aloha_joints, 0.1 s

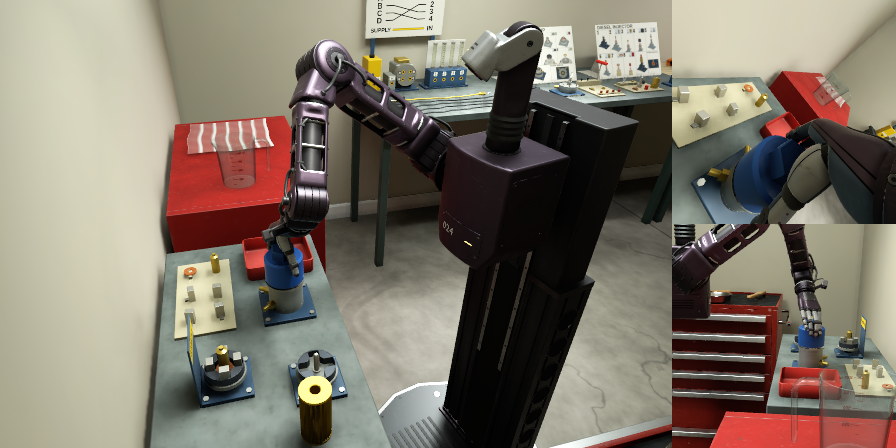R joints 134 15 -146 115 106 -76 158, 436 -165 127, 0 0 -100, 9 -100 0, 81, tips 12 -17 100, 18 94 102, 4 95 102, -11 96 99, -24 93 82. Torso joints 644. Base. Camera 689 590 703, -38 -76 -53, -89 45 0
[2.332, 0.257, -2.546, 2.005, 1.851, -1.325, 2.751, 1.00, 0.012, -0.017, 0.100, 0.018, 0.094, 0.102, 0.004, 0.095, 0.102, -0.011, 0.096, 0.099, -0.024, 0.093, 0.082, 0.644, 0.000, 0.000, 0.000]

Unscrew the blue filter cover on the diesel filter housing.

[2.332, 0.259, -2.545, 2.011, 1.842, -1.321, 2.747, 1.00, 0.012, -0.008, 0.104, 0.018, 0.085, 0.105, 0.004, 0.086, 0.105, -0.011, 0.086, 0.102, -0.024, 0.082, 0.088, 0.644, 0.000, 0.000, 0.000]
